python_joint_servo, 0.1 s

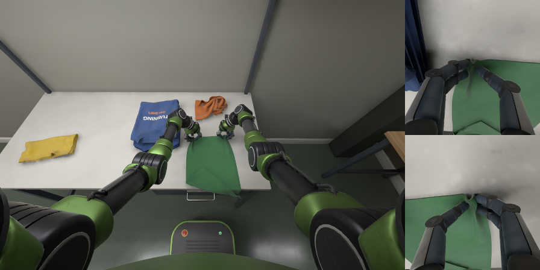R joints -1 39 33 41 -78 76, 655 -141 819, 0 0 -100, 6 -100 0, 13, tips 0 -15 146, 12 15 146, -12 15 146. L joints -9 33 43 41 -71 91, 640 59 819, 1 0 -100, 6 -100 0, 12, tips 0 15 145, 12 -14 146, -12 -14 146. Torso joints 713. Base. Head 0 57. Camera 103 0 1705, 54 0 -84, 0 -100 0
right.servo_j([-0.018, 0.680, 0.570, 0.714, -1.353, 1.328])
right.gripper.move(0.013)
right.move_thumb(0.000, -0.015, 0.146)
right.move_index(0.012, 0.015, 0.146)
right.move_middle(-0.012, 0.015, 0.146)
left.servo_j([-0.165, 0.577, 0.753, 0.721, -1.233, 1.581])
left.gripper.move(0.012)
left.move_thumb(0.000, 0.015, 0.145)
left.move_index(0.012, -0.014, 0.146)
left.move_middle(-0.012, -0.014, 0.146)
torso.move(0.713)
base.move(0.000, 0.000, 0.000)
head.move(0.001, 1.000)

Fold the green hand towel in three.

right.servo_j([-0.023, 0.684, 0.552, 0.716, -1.341, 1.324])
right.gripper.move(0.000)
right.move_thumb(0.000, -0.009, 0.146)
right.move_index(0.012, 0.010, 0.146)
right.move_middle(-0.012, 0.011, 0.146)
left.servo_j([-0.171, 0.586, 0.728, 0.724, -1.219, 1.577])
left.gripper.move(0.000)
left.move_thumb(0.000, 0.010, 0.145)
left.move_index(0.012, -0.009, 0.146)
left.move_middle(-0.012, -0.011, 0.146)
